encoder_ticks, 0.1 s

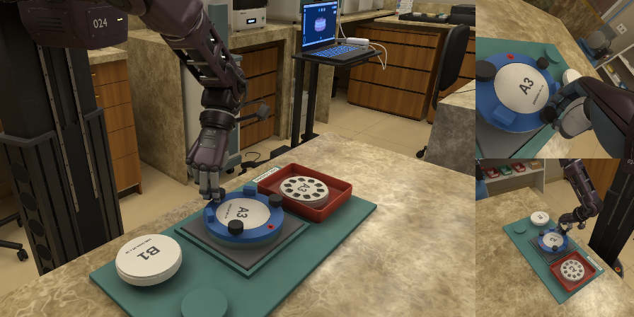R joints 94 18 -136 101 77 -81 172, 437 -155 62, 0 1 -100, 9 -100 -1, 4, tips 2 33 101, 21 52 105, 5 47 102, -9 36 47, -18 35 43. Torso joints 777. Base. Camera 699 -678 427, -34 82 -45, 92 39 0
3116,2253,496,3201,2929,1124,4006,4,2,33,101,21,52,105,5,47,102,-9,36,47,-18,35,43,777,0,0,2048

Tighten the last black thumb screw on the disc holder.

3119,2253,496,3195,2926,1127,3989,0,13,43,97,19,44,102,5,47,101,-9,36,47,-18,35,43,777,0,0,2048
